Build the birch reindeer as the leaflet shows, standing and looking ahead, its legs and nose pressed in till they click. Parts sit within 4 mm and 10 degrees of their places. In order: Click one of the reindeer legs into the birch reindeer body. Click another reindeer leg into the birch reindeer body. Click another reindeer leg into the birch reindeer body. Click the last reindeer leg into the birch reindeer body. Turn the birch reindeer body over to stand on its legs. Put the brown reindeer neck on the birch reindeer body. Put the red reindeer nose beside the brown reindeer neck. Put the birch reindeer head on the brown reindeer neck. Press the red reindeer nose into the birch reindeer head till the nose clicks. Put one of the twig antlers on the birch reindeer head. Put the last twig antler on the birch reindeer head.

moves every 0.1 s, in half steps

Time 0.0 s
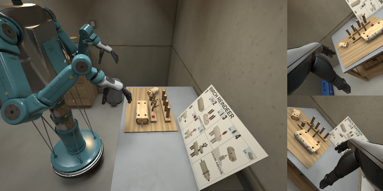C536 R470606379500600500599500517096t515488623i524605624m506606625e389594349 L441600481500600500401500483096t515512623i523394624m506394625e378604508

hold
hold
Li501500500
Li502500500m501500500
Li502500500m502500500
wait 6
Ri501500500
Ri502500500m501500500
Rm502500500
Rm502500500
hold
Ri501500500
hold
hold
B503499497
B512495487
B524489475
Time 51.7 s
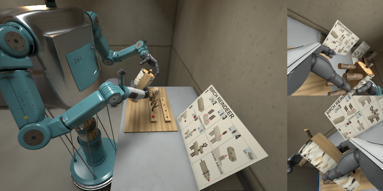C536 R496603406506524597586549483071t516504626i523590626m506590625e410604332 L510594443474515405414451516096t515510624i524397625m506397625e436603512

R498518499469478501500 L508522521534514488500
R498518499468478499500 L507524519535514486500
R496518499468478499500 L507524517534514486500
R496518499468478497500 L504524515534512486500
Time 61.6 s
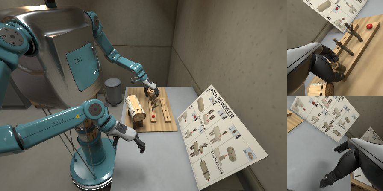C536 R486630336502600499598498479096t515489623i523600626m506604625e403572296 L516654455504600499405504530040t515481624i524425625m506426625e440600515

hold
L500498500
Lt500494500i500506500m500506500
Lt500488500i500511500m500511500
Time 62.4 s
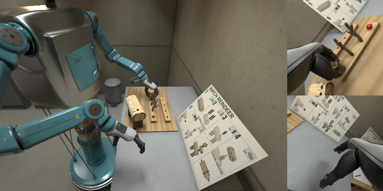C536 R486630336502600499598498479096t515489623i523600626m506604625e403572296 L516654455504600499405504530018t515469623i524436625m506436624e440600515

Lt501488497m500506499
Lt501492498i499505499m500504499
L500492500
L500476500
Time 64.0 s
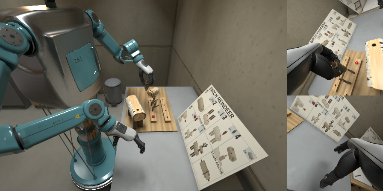C536 R486630336502600499598498479096t515489623i523600626m506604625e403572296 L505610425504600498416505553016t515468624i524437625m506437625e460597502

L463478394500516500500
L461488395498516501500
L462502396498516501500
L463516400500516500500e515494435
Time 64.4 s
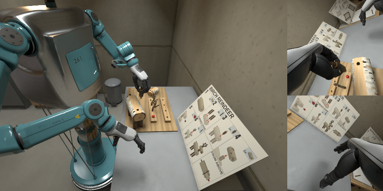C536 R486630336502600499598498479096t515489623i523600626m506604625e403572296 L497609403504600497422505563016t515468624i524437625m506437625e464598483

L471532421500514500500e518488462
L484542452498510501500
R501500502 L492538479498506501500
L496520495
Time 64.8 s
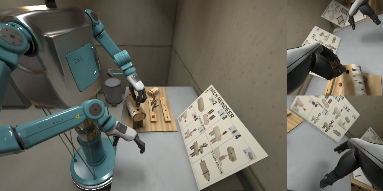C536 R486630336502600499598498479096t515489623i523600626m506604625e403572296 L494616394504600497426504568016t515468624i524437625m506437625e466598478

hold
hold
hold
L500502500
L500504500
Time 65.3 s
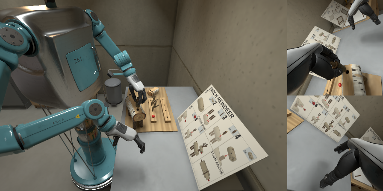C536 R486630336502600499598498479096t515489623i523600626m506604625e403572296 L494617393504600497427505568016t515468624i524437625m506437625e465598478

L500508500
L500510500t500487496i499508498m501506498
L500512500
L501512502
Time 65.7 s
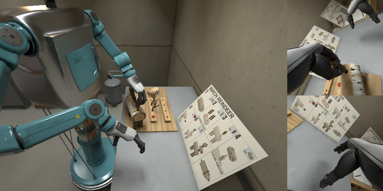C536 R486630336502600499598498479096t515489623i523600626m506604625e403572296 L494619393503600497426505568016t515469624i524437625m507437625e465599479

L501510502
L500510500
L500510500
L500510500
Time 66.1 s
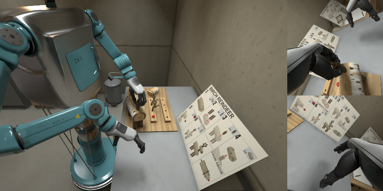C536 R486630336502600499598498479096t515489623i523600626m506604625e403572296 L494621394504600497426505568016t515469624i524437625m507437625e464599479

L500510500
L500510500
L500510500
L500510500
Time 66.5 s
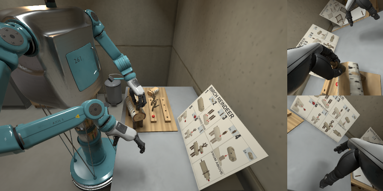C536 R486630336502600499598498479096t515489623i523600626m506604625e403572296 L494623394504600497426505568016t515469624i524437625m507437625e463600480

L500510500
hold
hold
Rt500506501i500502499m500497500 L500502500t501490497i499505498m499505498
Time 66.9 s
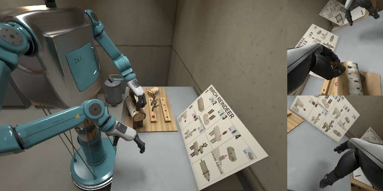C536 R486630336502600499598498479096t515489624i523600626m506604625e403572296 L494624394504600497426505568016t515469624i524437625m507437625e463600480

Rt500511501i500496499m500492500 Lt500497499i500502499m500502499
Rt500514501i500493499m500488500 Lt500501500i500499500m500499500
Rt500512500i500493499m500488500 Lt500501500i500498500m500498500
Rt500510500i501492499m500488500 Lt500501500i500498500m500498500
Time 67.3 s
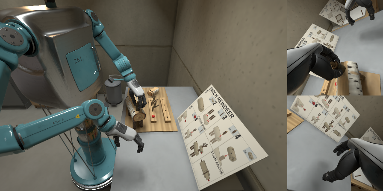C536 R486630336502600499598498479071t515505625i523592626m506591625e403572296 L494624394504600497426505568020t515471624i524436625m507436625e463600480

Rt500511500i501489500m500488500 Lt500502500i500497500m500497500
Rt500511500i500489500m500488500 Lt500505500i500494500m500494500
Rt500510500i500488500m500488500 L500496500t500509500i500491500m500491500
Rt500501500i500498500m500498500 L500470500
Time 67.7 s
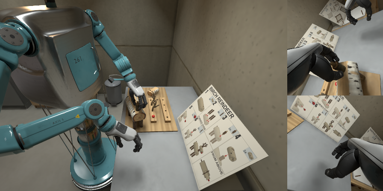C536 R486630336502600499598498479044t515517625i524577626m506576625e403572296 L494623394503600497426505568034t514478624i524428625m507428625e463600480

R501500504500502500500t501515497i499492499m500492498 L501440502
R511494524500506500500t500502500i500496500m500497500 L504422513
R523488550500510500500t500504500m500497500 L512422534t501501500
R532482574500512500500t501516496i499490498m500491498 L521450567502500501500
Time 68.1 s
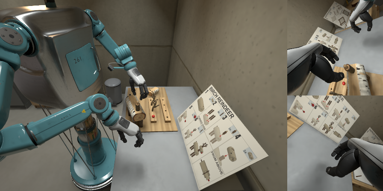C536 R489628342502600500597498474034t516523624i524573625m506572625e407576299 L496608398504600497427505568039t515480624i524426625m507426625e467597479

R538482589498516501500t500498500i500499500m500501500 L528484592e509486581
R542482594498518501500t499494501 L530508604501502504500
R540484597500518500500i501505501e586540582 L530520606
R540486597500518500500e583530586 L532526603502500501500
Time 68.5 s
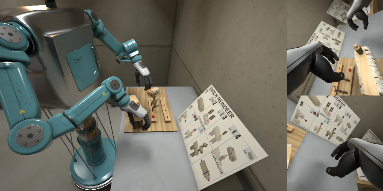C536 R497625362502600499593498462036t515522624i524572625m506573625e424587314 L502610420502600497427503568040t515480624i524426625m507426625e466594499

R542488596500518500500e579524594 L531528601
R542494596500516500500e572518600 L531530601502500501500
R540498597500516500500e565510602 L531532601
R540502597499518498500e557502606 L531534601
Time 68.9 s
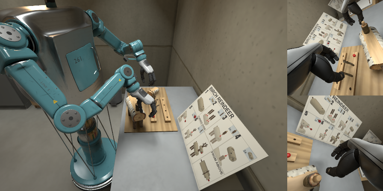C536 R506624383501600499587498451037t515521625i524573625m506573625e439591335 L508616441501600499427502568040t515480624i524426625m507426625e459589519

R542506596499518498500 L531536601501500502500
R540516595500518500500 L529538600
R539528593500516500500e537482602 L531538599502502501500
R534548582499516498500e537468587 L529536596
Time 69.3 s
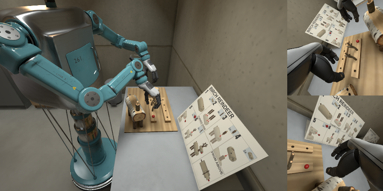C536 R514628402501600498580498440037t515521625i524573625m506573625e449589357 L514624463500600500428500569040t515481624i524426625m507426625e452579534

R530566568499516498500e534462576 L528534590
R518582543502514499500e523470558 L521530575
R509588518502510499500e512482540 L516522556
R502576501502506499500e503492524 L508512529
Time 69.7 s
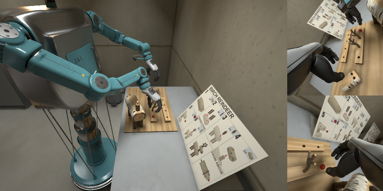C536 R518645410501600497574498433037t515521625i524573625m506573625e454582371 L518630477500600500428500569040t515481624i524426625m507426625e448572541

R501556498e497500518
R499530498e495502510
R500512500e496502501 L500500500
Re499502498
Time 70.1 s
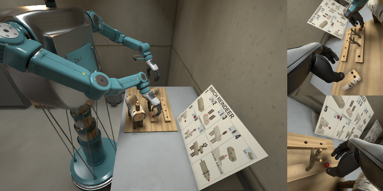C536 R518651410501600498574498432037t515521625i524573625m506573625e453582374 L519630477500600500428500569040t515481624i524426625m507426625e448572541

hold
hold
hold
R500522500
R501542502499500498500
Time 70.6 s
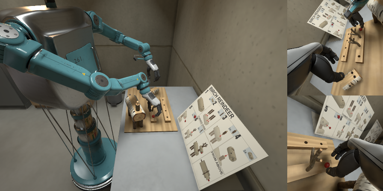C536 R518652410501600498574498432037t515521625i524573625m506573625e453583375 L519630477500600500428500569040t515481624i524426625m507426625e448572541

R499546502
R499534502
R500518500
R500506500
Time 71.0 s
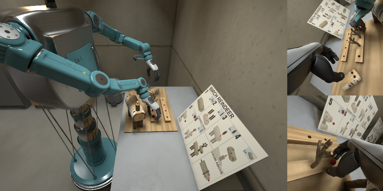C536 R518659410502600498574497432037t515521625i524573625m506573625e451584380 L519630477500600500428500569040t515481624i524426625m507426625e448572541

hold
Rm501500501
hold
Rt500507500i500495500m500496501 Lt500506500i500494500m500494500
Rt500513500i500489500m500490500 Lt500512500i500488500m500488500
Rt500507500i500493500m500493500
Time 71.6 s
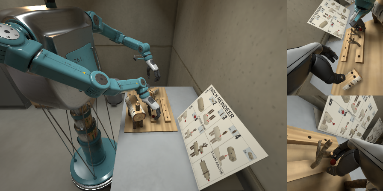C536 R518659411502600498574497433027t513525625i524566626m506567625e451584380 L519630477500600500428500569056t515488624i524417625m507417625e448572541

Rt502506498i499501499m500500499
Rt503510496i499501498m500501498
Rt503514496i499499499m500498498
hold
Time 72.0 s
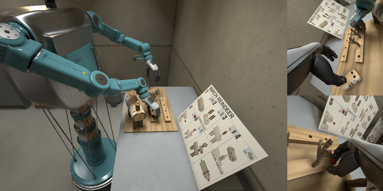C536 R517659411501600498574498433024t513527624i523566624m506565623e451584380 L518630477500600500428500569063t515492624i524414625m507414625e448572541

hold
R505492495 L503514503
R505478495 L505538509
R505460496 L504562513501500502500
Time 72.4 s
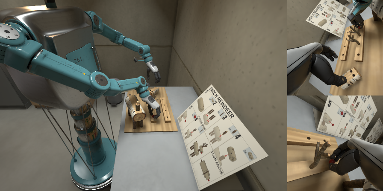C536 R518656410502600498574497433012t516537622i523564624m506564623e451584378 L519635478500600500428500569063t515492624i524414625m507414625e448573540

R500452500t501505499i500496500m500497500 L505576517
R500438500502500499500t499492503i501502501m500502502e517484464 L504572515
R502424499504500501500t499494503i501499501m500499502e521478459 L503560510
R501446498i501498501m500498501e516484470 L503532503
